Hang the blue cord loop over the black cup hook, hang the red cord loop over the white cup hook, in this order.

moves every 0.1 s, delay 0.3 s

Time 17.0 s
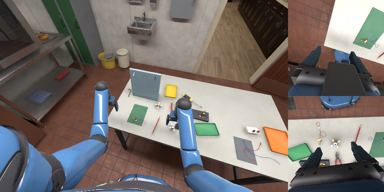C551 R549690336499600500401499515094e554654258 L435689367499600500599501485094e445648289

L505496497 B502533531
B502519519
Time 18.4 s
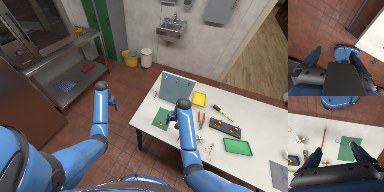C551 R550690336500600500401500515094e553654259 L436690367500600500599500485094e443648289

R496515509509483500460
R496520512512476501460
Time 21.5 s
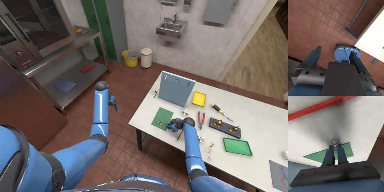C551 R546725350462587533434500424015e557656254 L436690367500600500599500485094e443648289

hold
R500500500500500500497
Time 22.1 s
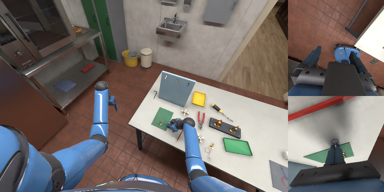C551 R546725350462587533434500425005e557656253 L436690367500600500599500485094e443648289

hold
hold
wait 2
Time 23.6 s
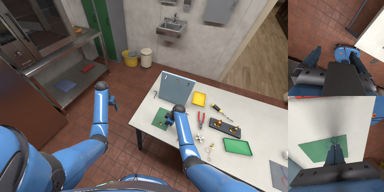C551 R541715351484598508455500411005e553652265 L436690367500600500599500485094e443648289

R482463506497477481500
R485460505499479481500
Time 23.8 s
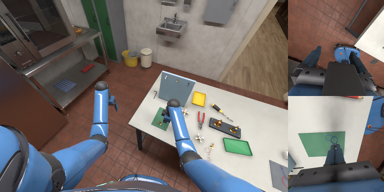C551 R537708352494600502472500404005e550650271 L436690367500600500599500485094e443648289

R488457504501481480500
R491455503503483480500
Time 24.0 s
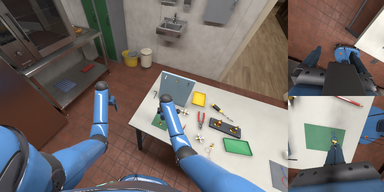C551 R533701354509600499491500400005e545647275 L436690367500600500599500485094e443648289

R497452504505484482500
R503451506506485484500
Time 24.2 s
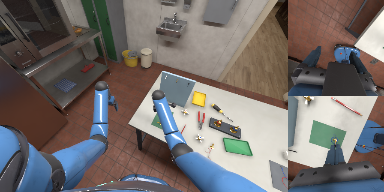C551 R530691355523597502507500400005e540645277 L436690367500600500599500485094e443648289

R511455510506486487500
R519462513504487490500
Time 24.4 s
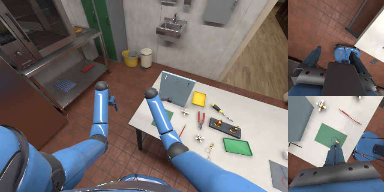C551 R528681356537592509520501402005e536644278 L436690367500600500599500485094e443648289

R525467515502488492500
R528470518501488493500
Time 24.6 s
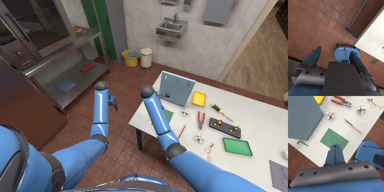C551 R529670357546587518531503405005e533643277 L436690367500600500599500485094e443648289

R533476521500487495500
R537483523500486497500
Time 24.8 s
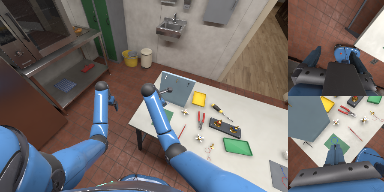C551 R534662360550583524541502409005e533643278 L436690367500600500599500485094e443648289

R539488524501485499500
R539491524502485499500
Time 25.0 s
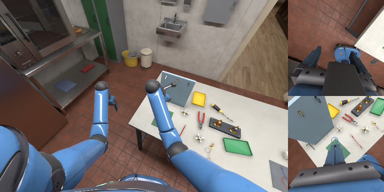C551 R540656365551581529549501413005e535643279 L436690367500600500599500485094e443648289

R533494520502487498500
R527496516502490498500
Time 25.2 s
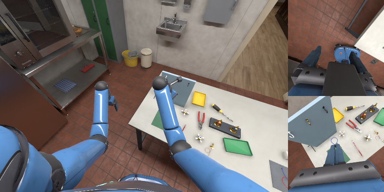C551 R549652370549580535559499419005e538642281 L436690367500600500599500485094e443648289

R522496513503492498500
R517496511502493498500
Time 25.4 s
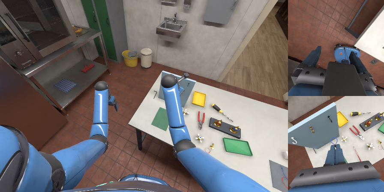C551 R557651375545579541567500426005e543642282 L436690367500600500599500485094e443648289

R512497508501495499500
R509498506501496500500
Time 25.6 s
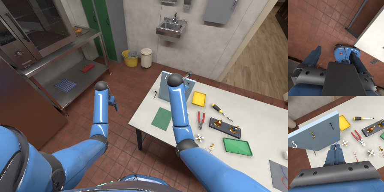C551 R563650379543578545573500431005e546642282 L436690367500600500599500485094e443648289

R505499503
hold
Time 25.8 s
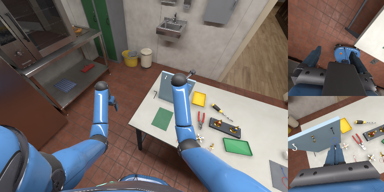C551 R567649381542577548576499435005e548642283 L436690367500600500599500485094e443648289

hold
hold
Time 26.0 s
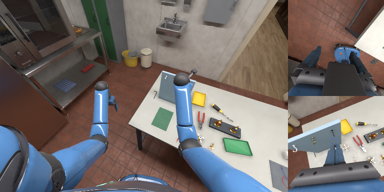C551 R568649382540577550578500437005e549642283 L436690367500600500599500485094e443648289

hold
hold
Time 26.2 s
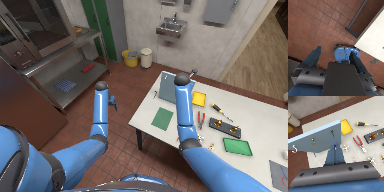C551 R568649382540577550578500437005e549642283 L436690367500600500599500485094e443648289

hold
hold
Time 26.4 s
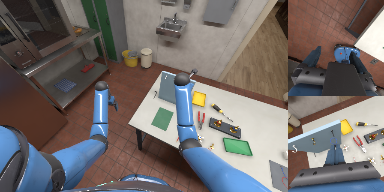C551 R568649382540577550578500437005e550642283 L436690367500600500599500485094e443648289

hold
hold
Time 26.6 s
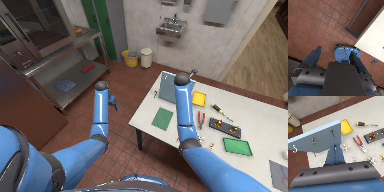C551 R568649382540577550578500437005e550642283 L436690367500600500599500485094e443648289

hold
R502501504
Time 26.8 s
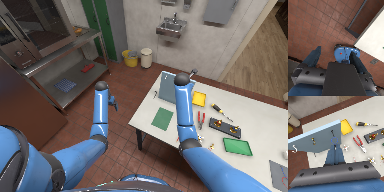C551 R568649382540577550578500437005e549642283 L436690367500600500599500485094e443648289

R505503509
R508505513
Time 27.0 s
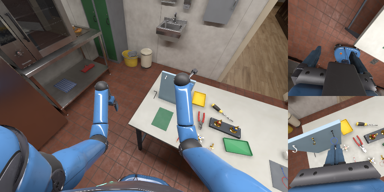C551 R568649382540577550578500437005e550642283 L436690367500600500599500485094e443648289

R509506515
R506508511
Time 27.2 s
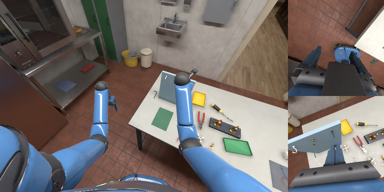C551 R569649383540577550578500437005e550642284 L436690367500600500599500485094e443648289

R503510505
R501511501
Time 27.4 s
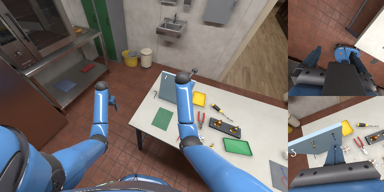C551 R571651387540577550578500437005e550641285 L436690367500600500599500485094e443648289

R500512500
R501513502
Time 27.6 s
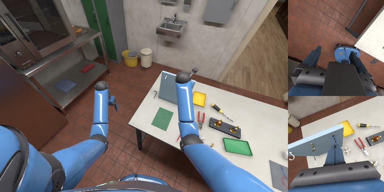C551 R572653389540577550578500437005e551640286 L436690367500600500599500485094e443648289

R502515504
R503515505
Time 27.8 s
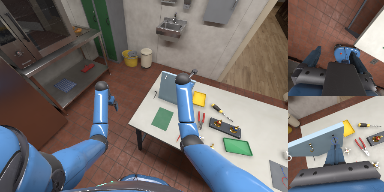C551 R572655389540577550578500437005e551640286 L436690367500600500599500485094e443648289

R503514505
R502512503
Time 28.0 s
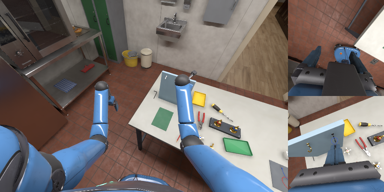C551 R573659390540577550578500437005e551641286 L436690367500600500599500485094e443648289

R500510501
R500505500
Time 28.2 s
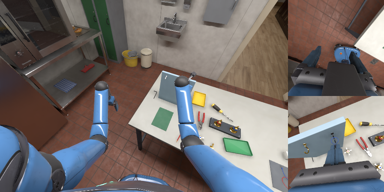C551 R573662391540577550578500437005e552641285 L436690367500600500599500485094e443648289

hold
hold
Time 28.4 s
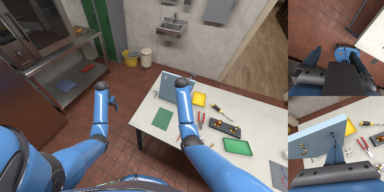C551 R574665391540577550578500437005e552641285 L436690367500600500599500485094e443648289

hold
hold
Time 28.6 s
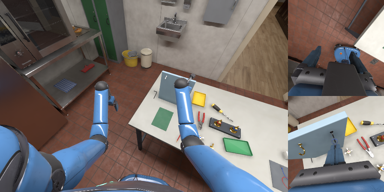C551 R574666392540577550578500437005e552641285 L436690367500600500599500485094e443648289

hold
hold
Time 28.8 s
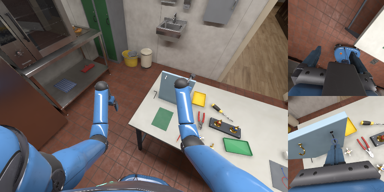C551 R574666392540577550578500437005e552641285 L436690367500600500599500485094e443648289

R500500499500500500519
hold
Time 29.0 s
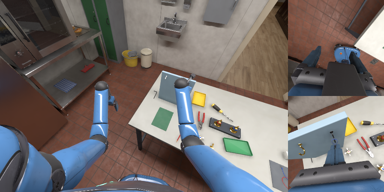C551 R574666392540577550578500437005e552641285 L436690367500600500599500485094e443648289

hold
hold
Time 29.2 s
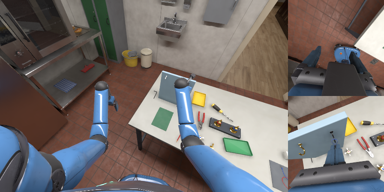C551 R574666392540577550578500437005e552641285 L436690367500600500599500485094e443648289

hold
hold
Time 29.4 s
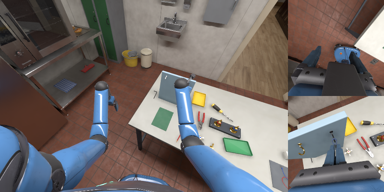C551 R574666391540577550578500437015e552641285 L436690367500600500599500485094e443648289

hold
R496498495
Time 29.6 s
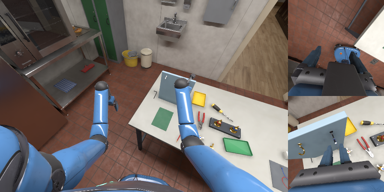C551 R574666391540577550578500437024e552641285 L436690367500600500599500485094e443648289

R493497490
R489494484501500499500
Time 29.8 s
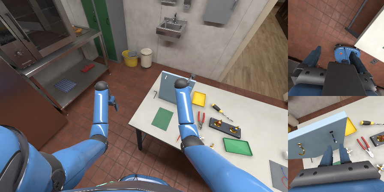C551 R574666391540577550578500437024e552641285 L436690367500600500599500485094e443648289

R486490480502500498500
R485484476505500496500
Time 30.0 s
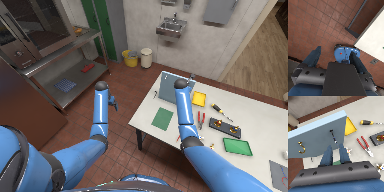C551 R572665390540577550578500437024e552641284 L436690367500600500599500485094e443648289

R484477474508500493500
R484475474509501492500
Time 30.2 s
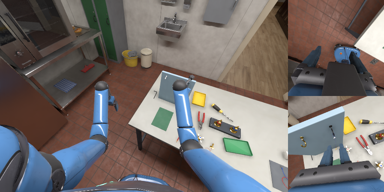C551 R570664386541576551578500437024e551643281 L436690367500600500599500485094e443648289

R486477477509501493500
R490482483507500494500
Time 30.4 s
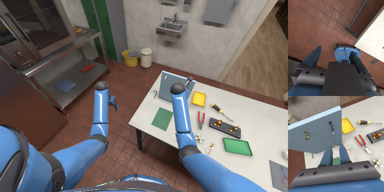C551 R566660381544572554578500437024e549646276 L436690367500600500599500485094e443648289

R494488489504500496500
R497495495502500498500
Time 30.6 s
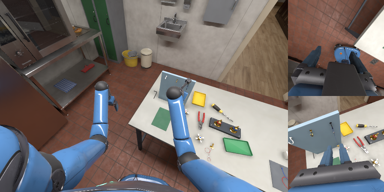C551 R563654375548565559577500437024e547649271 L436690367500600500599500485094e443648289

R499499499
R500500500
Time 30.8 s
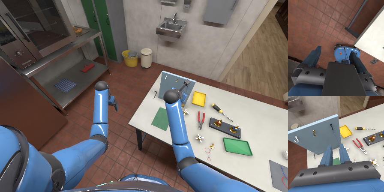C551 R561650372550560562578500437024e546651266 L436690367500600500599500485094e443648289

hold
hold
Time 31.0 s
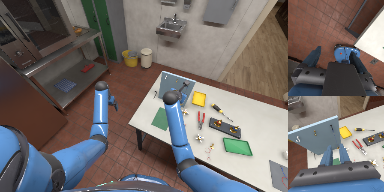C551 R560650371551559563578500437024e546652265 L436690367500600500599500485094e443648289

hold
hold
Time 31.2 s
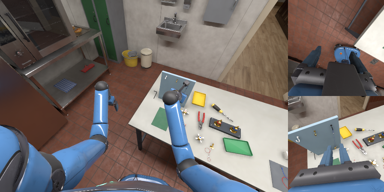C551 R560650371551559563578500437024e546652265 L436690367500600500599500485094e443648289

R503504494499505502500
R506509488498512505500
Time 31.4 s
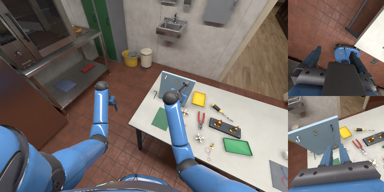C551 R560650371551559563578500437024e546652265 L436690367500600500599500485094e443648289

R511516480497520509500
R515522473497527513500
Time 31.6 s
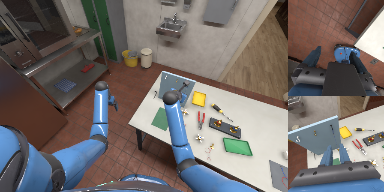C551 R560650370551559562577500436024e546652265 L436690367500600500599500485094e443648289

R518525468499531516500
R519526466501532519500
